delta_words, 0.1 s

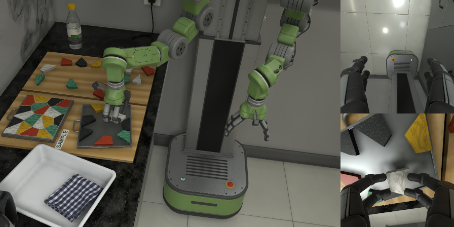R -137 936 1028, 0 100 0, 28 0 96, 39, tips 18 -28 131, 18 27 131, -18 22 131, -18 -22 131. L 354 952 995, 0 100 0, -99 0 10, 126, tips 18 74 147, 18 -74 147, -18 -74 147, -18 74 147. Base. Camera 978, 4 66 75, 100 -7 0

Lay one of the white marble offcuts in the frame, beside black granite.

R down 5 tipaway 0 close 15t500504499i500494498m500494497r500506497 L right 0 tipaway 0 B500500500
